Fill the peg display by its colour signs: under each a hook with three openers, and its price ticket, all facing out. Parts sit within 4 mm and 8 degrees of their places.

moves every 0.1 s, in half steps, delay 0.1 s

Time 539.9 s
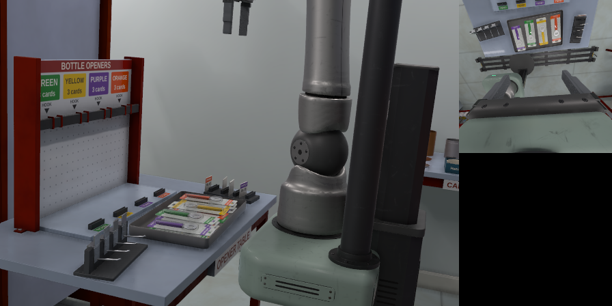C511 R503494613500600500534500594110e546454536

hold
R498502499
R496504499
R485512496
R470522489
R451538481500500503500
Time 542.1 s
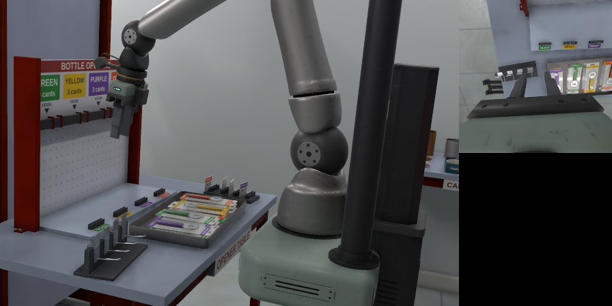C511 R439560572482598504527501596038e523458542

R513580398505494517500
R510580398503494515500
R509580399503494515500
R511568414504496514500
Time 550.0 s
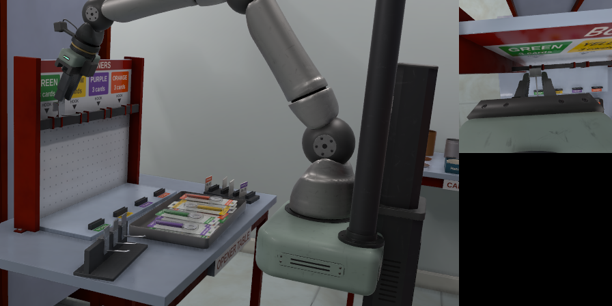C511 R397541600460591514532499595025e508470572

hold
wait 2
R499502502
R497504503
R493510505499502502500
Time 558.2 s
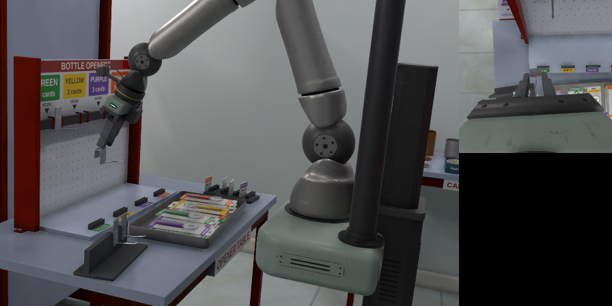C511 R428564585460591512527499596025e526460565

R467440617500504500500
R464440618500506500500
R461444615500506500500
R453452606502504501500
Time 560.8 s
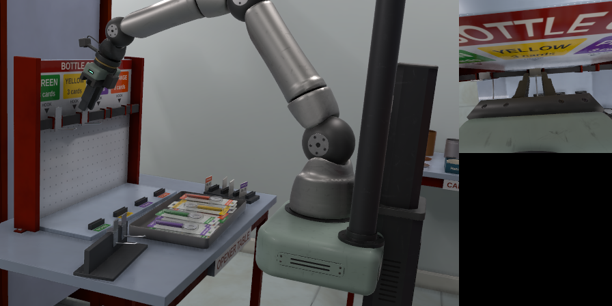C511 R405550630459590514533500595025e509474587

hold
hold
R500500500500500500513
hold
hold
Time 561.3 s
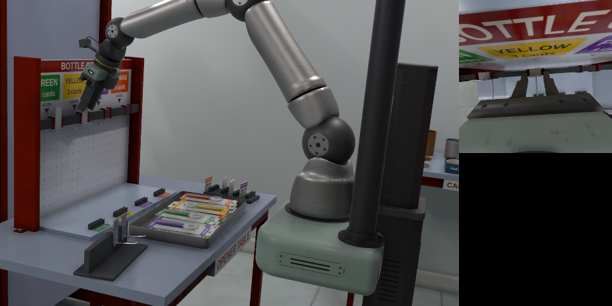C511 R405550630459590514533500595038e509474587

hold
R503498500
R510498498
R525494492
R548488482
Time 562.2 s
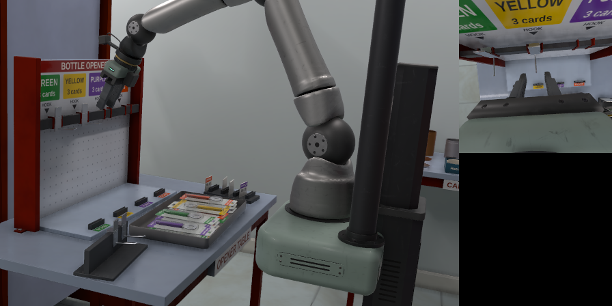C511 R421547623459590515533499594038e521465581

R542538429500496497500
R535554412498496499500
R534562404500496500500
R534566401500494500500
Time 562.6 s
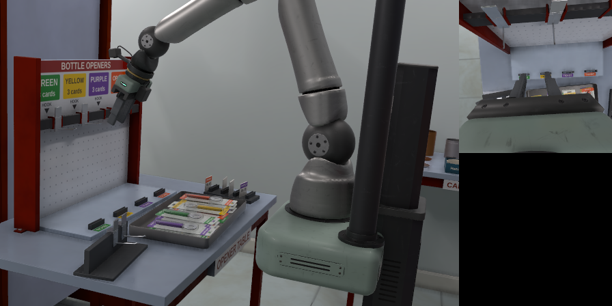C511 R430555609459590514531500595038e529460573

R532566400498494499500
R532566400498494499500
R533566398500494500500
R535566400500496500500
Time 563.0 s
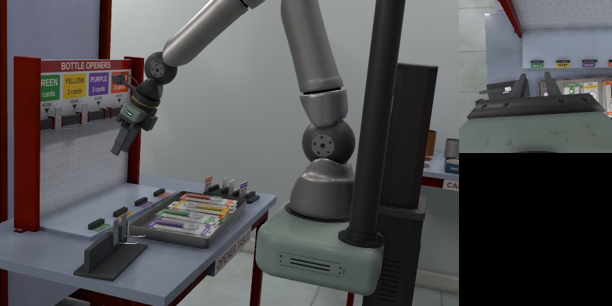C511 R438571584459590512526500597038e529459566

R532564403498496499500
R531562407498494499500e473510450
R529558413e474512440
R527552422500496500500e474514427
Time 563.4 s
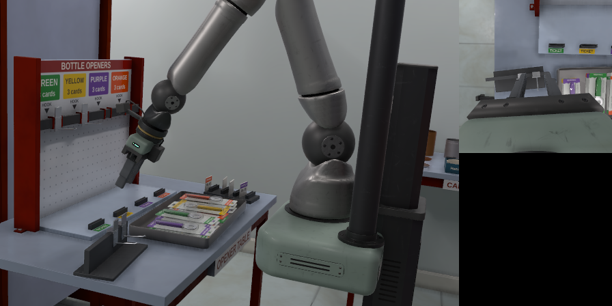C511 R445585563459591510522500597038e525460556

R520540437
R513524462
R507510482
hold
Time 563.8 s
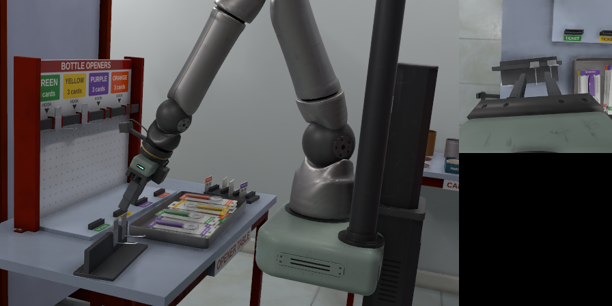C511 R449593552458590509521500598038e521462541

hold
R498502499
hold
R500500500
hold
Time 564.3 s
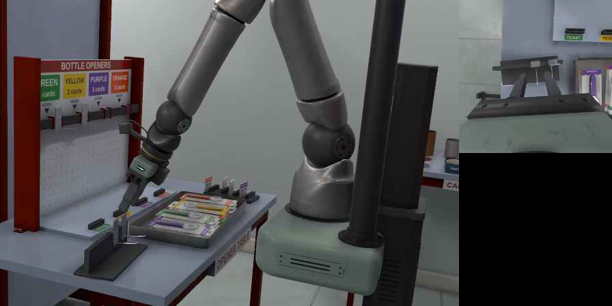C511 R449593551458590509521500598038e520463540

hold
R497504500
R494510501500498500500
R487526503
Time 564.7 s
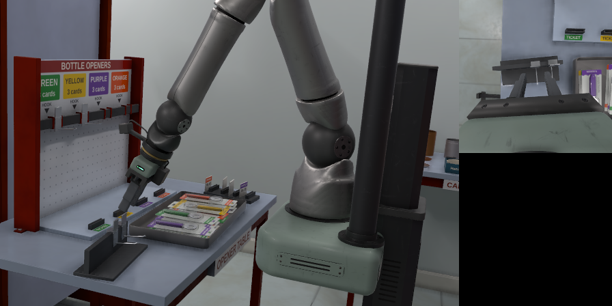C511 R449593551458590509521500598038e520463540

R483540505
R481544505
R481542505
R486530504
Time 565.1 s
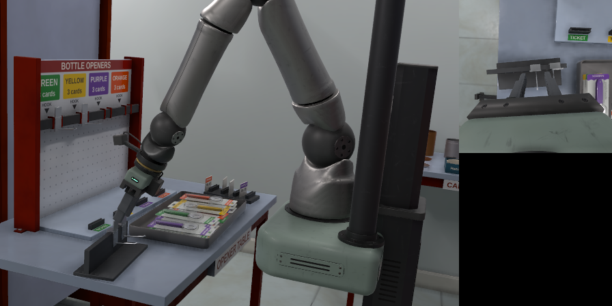C511 R445601552458591509520500598038e512468536

R493516502
hold
hold
hold
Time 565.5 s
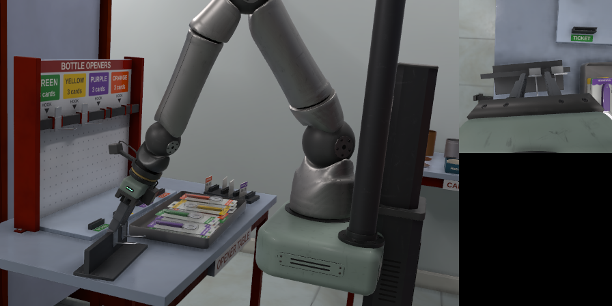C511 R443605553458590509520500598038e507472533

R500500500500500500462
hold
hold
hold
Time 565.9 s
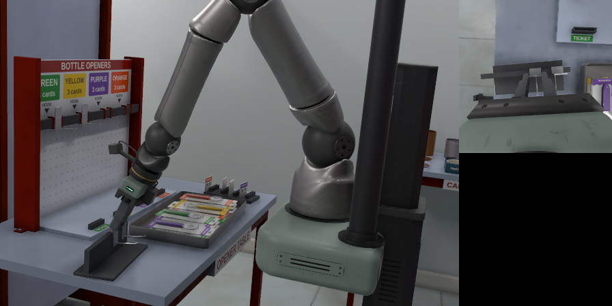C511 R443605553458590509520500598025e507472533

R500498500
R500492500
R500482500
R500458500
R500436500
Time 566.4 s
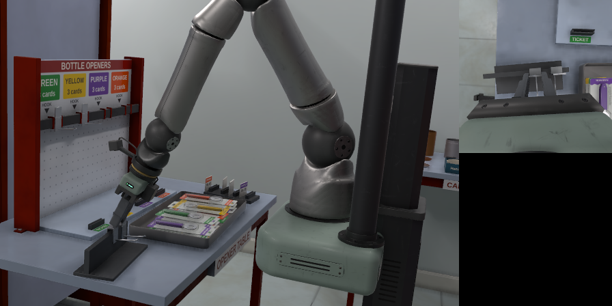C511 R443602553459591509520500598025e509470535

R499426507
R495426519
R491438546500502500500
R488448575
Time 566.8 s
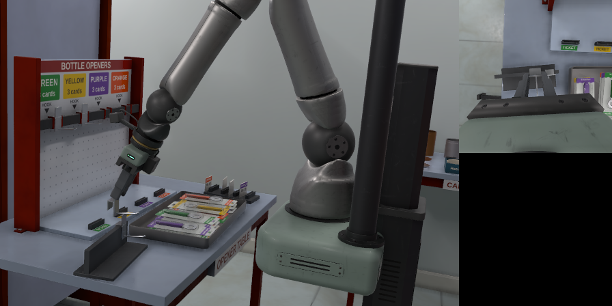C511 R443588554458590509520500598025e521462550

R482452599498504499500e528492561
R479450615498506499500
R479450619500504500500
R479448625502504501500
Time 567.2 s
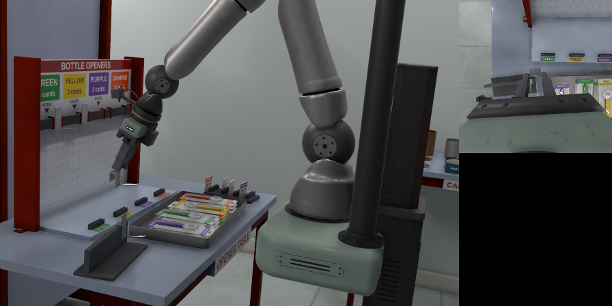C511 R439575578459591510524500597025e527459564

R480448623502504501500
R479448622500504500500
R479450622500504500500
R480450620500506500500
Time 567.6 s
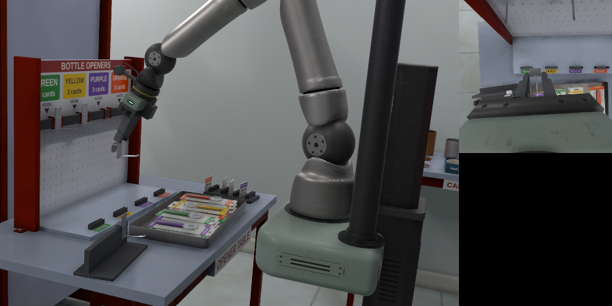C511 R434563605459591511527500596025e530460575

R480448620503506500500
R479448619503504500500
R476450619500504500500
R473452620500506500500
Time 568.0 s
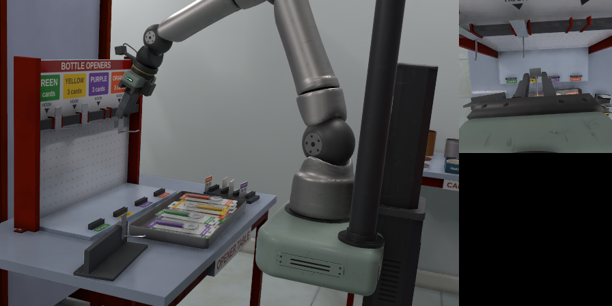C511 R429552632460591513530500595025e528463585

R465458610
R457466594502504501500
R454480566
R460490537
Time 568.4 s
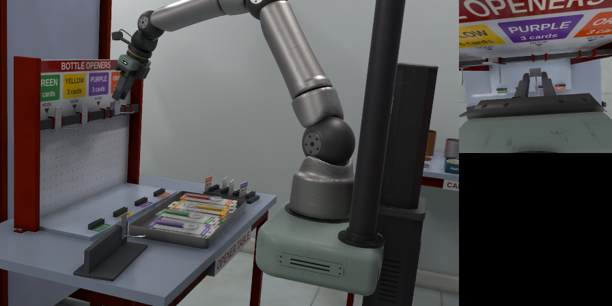C511 R421544654461591514533500594025e520472597

R473498517
R485500506
R494500501
hold
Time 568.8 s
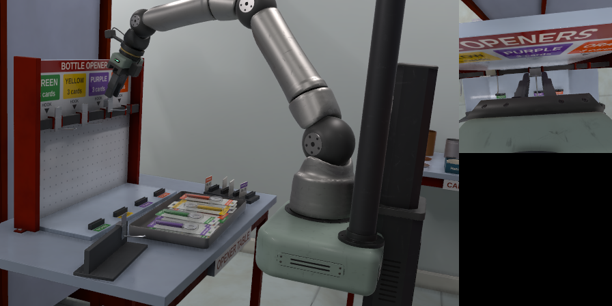C511 R416543658461591514533500594025e515477601

hold
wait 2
R496502502
R492506504500500503500
R493512505
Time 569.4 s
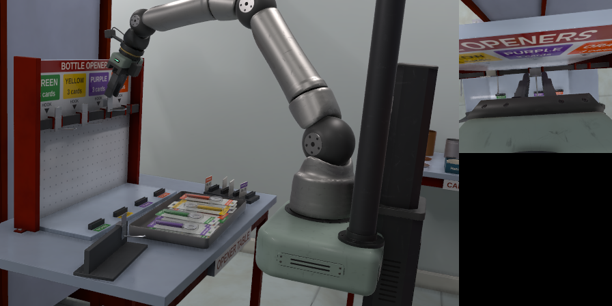C511 R416543658460591514533500594025e514478601

R497516503
R499518502
R500518500
R500516500
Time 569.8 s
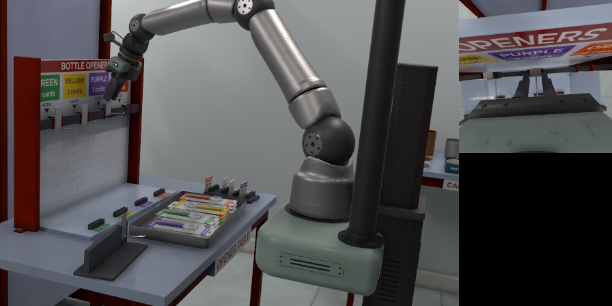C511 R415546658459590514533500594025e514479602

R500516500
R500512500
R500506500
R500502500
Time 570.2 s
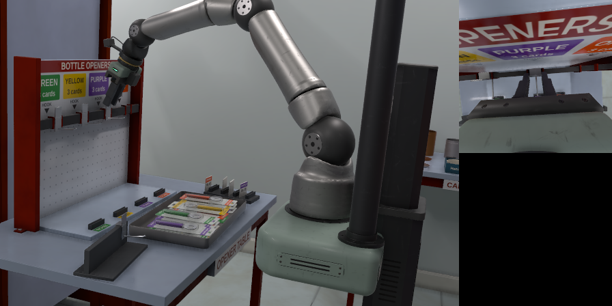C511 R415550658459590514533500594025e514479602

hold
hold
R500500500500500500513
hold
hold
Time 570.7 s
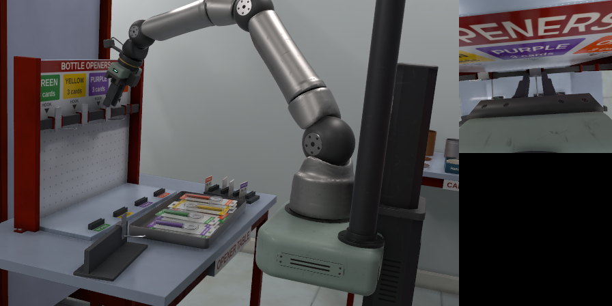C511 R415550659459590514533500594026e513479602

hold
R504500498
R512498494
R531492487
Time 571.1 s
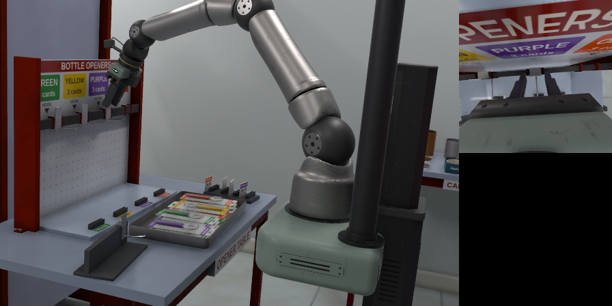C511 R415550658459590514533500594038e514479602

R558484480
R576482469
R578488460
R564506443
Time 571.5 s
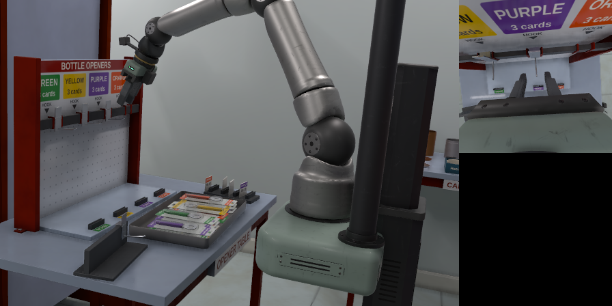C511 R429547653459590515533500594038e523471597

R544528423500498497500
R528546405500494497500
R523558392500494500500
R522562387500496500500
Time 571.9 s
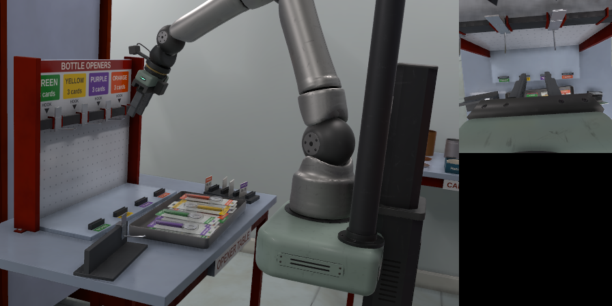C511 R438554635459590514531499595038e532463586

R523562382498494499500
R522562384498494499500
R523562385500496500500
R522562384498494499500
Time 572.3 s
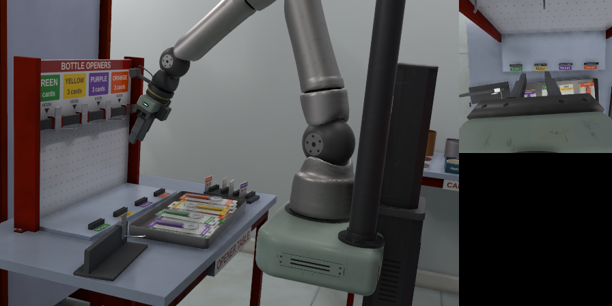C511 R443568609459590512527499596038e534459577

R521562385498494499500
R520558395500496500500
R517548409500496500500
R514542422498496499500
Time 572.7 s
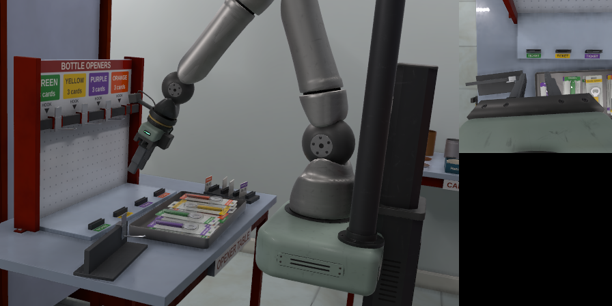C511 R448581585458590511524499597038e530459568

R513540426498496499500
R513538426500496500500
R514536432
R508524452500498500500
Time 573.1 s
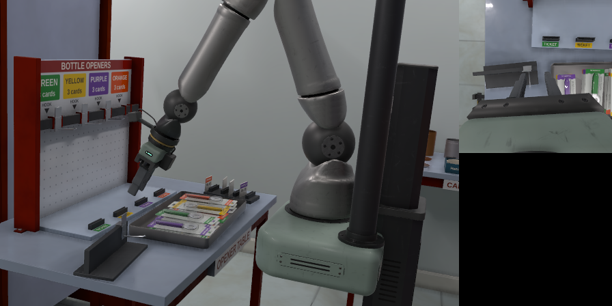C511 R451590568458590509521500598038e524460557

R503512477
R502506491
R501502496
hold
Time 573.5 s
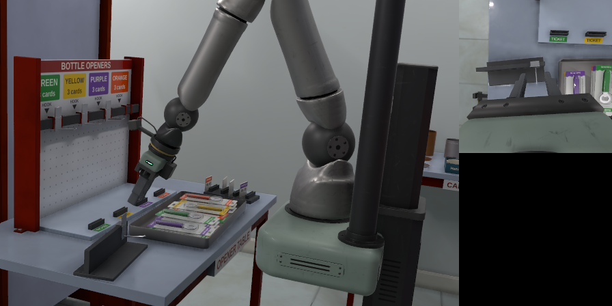C511 R452593564458590509521500598038e521461550

hold
hold
R497504500
R494512501
R487526500
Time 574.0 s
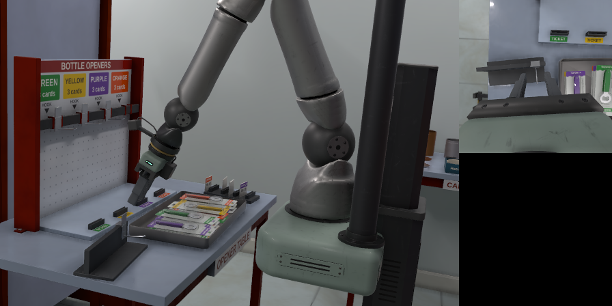C511 R452593564458590509521500598038e521462550

R482540503
R479546504
R481544505500498500500
R486528501e466522491
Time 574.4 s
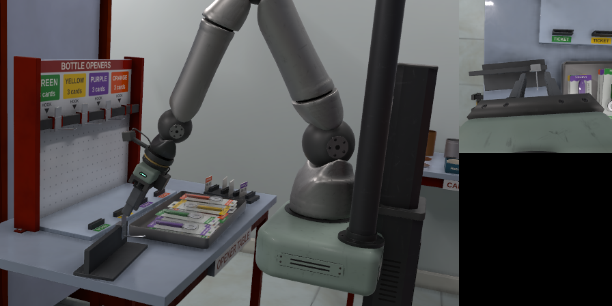C511 R448601564459591509521500598038e511467549

R492514501
R498506499
hold
hold
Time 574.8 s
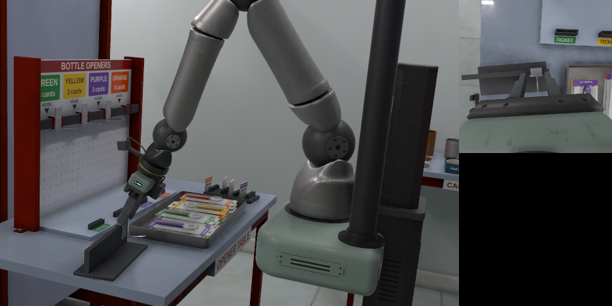C511 R446605564458591508520500598038e506470547

hold
hold
R500500500500500500462
hold
hold
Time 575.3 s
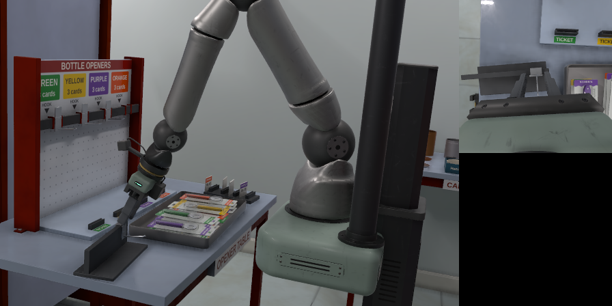C511 R446605564458590509520500598037e506470547

hold
R500498500
R500492500
R500482500
R500458500
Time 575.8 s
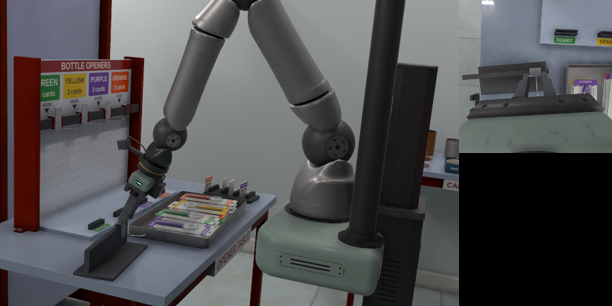C511 R446604564458591509520500598025e507469548

R499434502
R498424509
R499430520
R495440547501502498500
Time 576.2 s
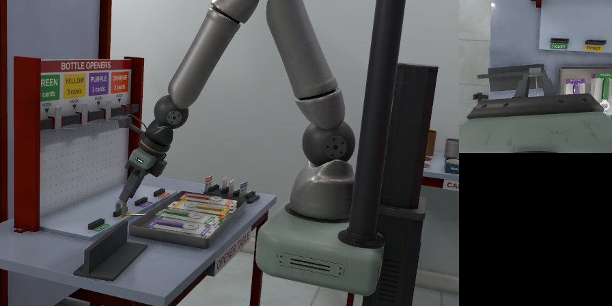C511 R446590566458590509520500598025e518463553

R492452576500504500500
R490458602500504500500e529494557
R490456618500504500500e524496553
R489454622500504500500e520500552
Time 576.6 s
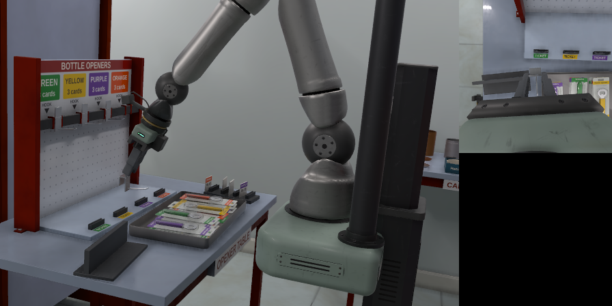C511 R444579584459591510522499597025e528459565

R491454626500504500500e517502549
R491454626500504500500
R489454625500504500500
R488456624500504500500
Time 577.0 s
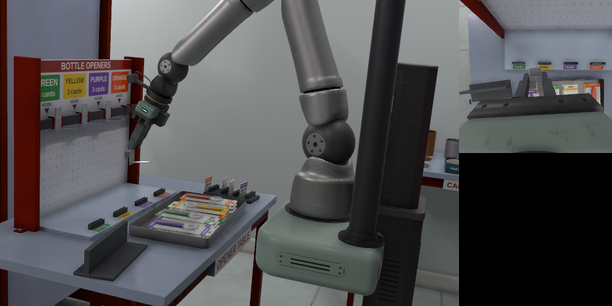C511 R442569611459591511525500597025e531460576

R489454625502504501500
R490454623502504501500
R490454623500506500500
R488454624
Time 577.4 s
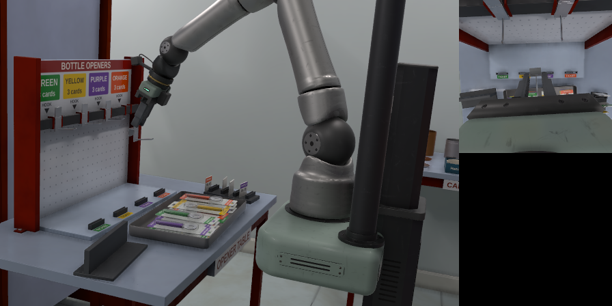C511 R439558639460591512528500596025e531463587

R488454624502504501500
R488456624502504501500
R483456623502504501500
R472462611502504501500
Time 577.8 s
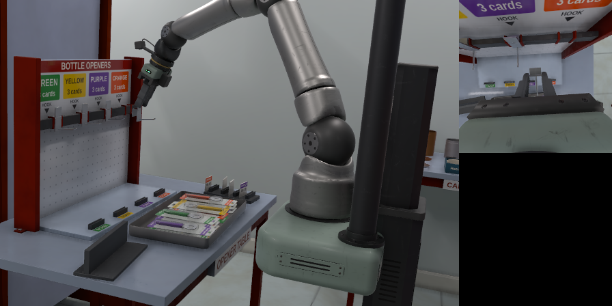C511 R437548666460591513531500595025e527470599

R462470595502504501500
R459482567
R463492539
R473496517
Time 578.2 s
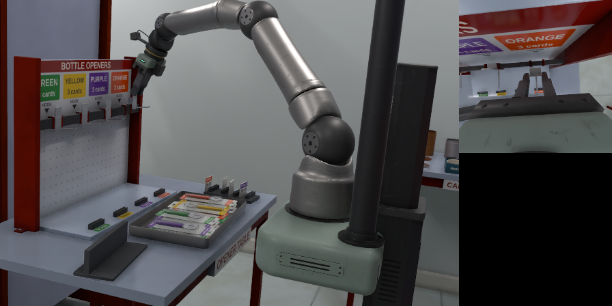C511 R429543685460591514533500595025e517484612

R487498507
R496500502
hold
R498500499
hold
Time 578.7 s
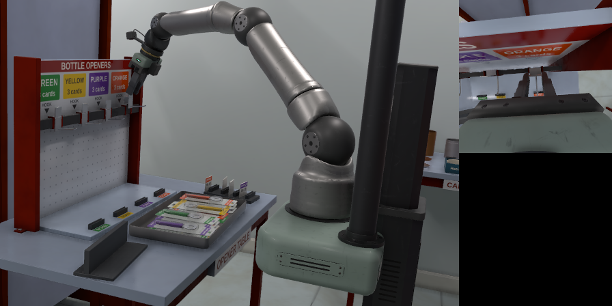C511 R426543686460590514533500594025e514488614

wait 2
R496502502500500497500
R490508502
R490514502
R496514502
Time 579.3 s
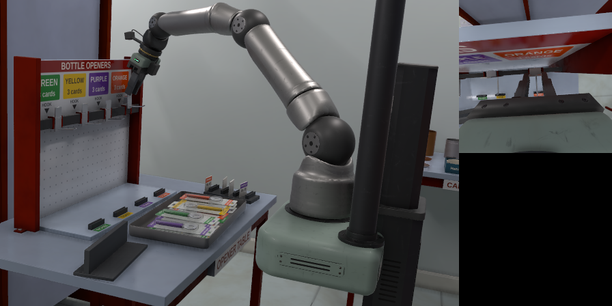C511 R425544686461591514533499595025e512490615

R499516502
R499520502
R499518502
R498514499
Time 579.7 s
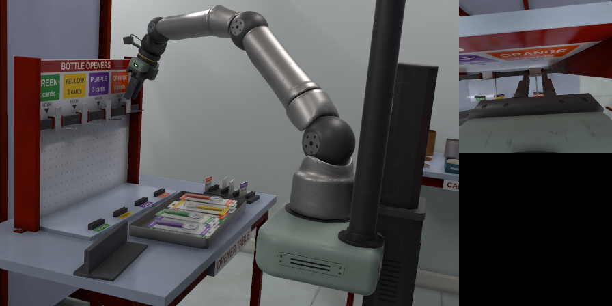C511 R425548687461591514533499595025e512491615

R498512499
R499508502
R499504502
hold
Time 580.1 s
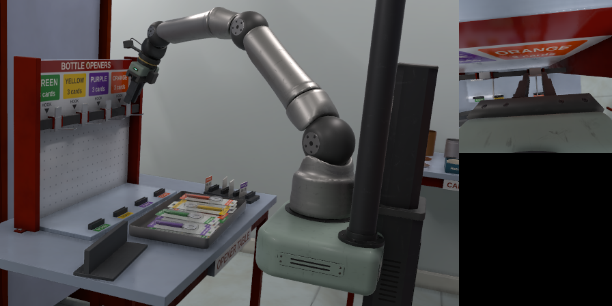C511 R425550686461591514533499595025e512491615

hold
R497500500500500500513
hold
hold
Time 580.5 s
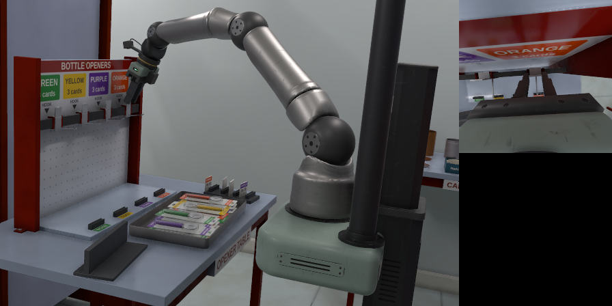C511 R424550687461591514533499595038e512491615

hold
R503500500
R507498498
R517496495
R538490487
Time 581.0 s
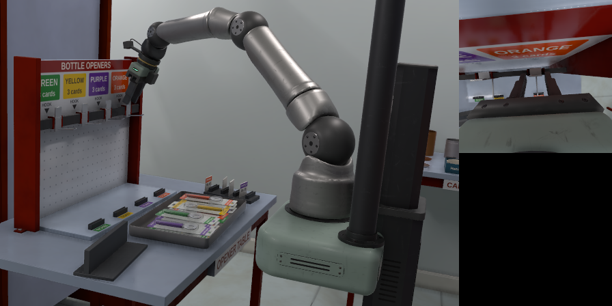C511 R425550686461591514533499595038e513490615

R562486478
R578482470
R584484465
R585492458498498499500
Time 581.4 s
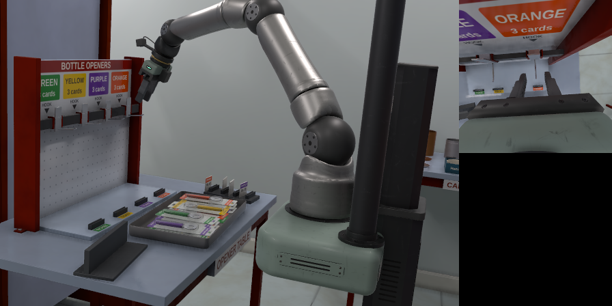C511 R437547682461591514533499595038e523479610

R586504451498496496503
R592514440498496496500
R600518434498496496500
R605518431497494495500
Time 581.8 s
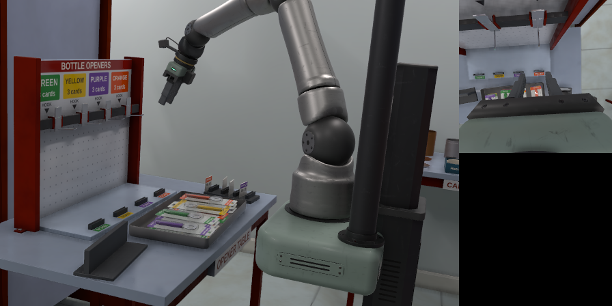C511 R457548671462592513531499595041e536467599

R603520429497494495500
R605520431498496493500
R604520432498496493500
R589518441498494496500
